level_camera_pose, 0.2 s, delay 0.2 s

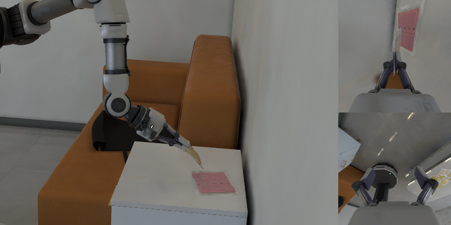R -423 450 916, 0 100 0, -76 0 -65, 96. L 72 545 1424, 86 51 7, -51 86 -3, 1. Camera 643, 2 30 95, 100 -6 0
R394613479500600500424500435096 L518636606586551507449586497001

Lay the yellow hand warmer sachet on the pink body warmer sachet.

L539636601585551514449586492000
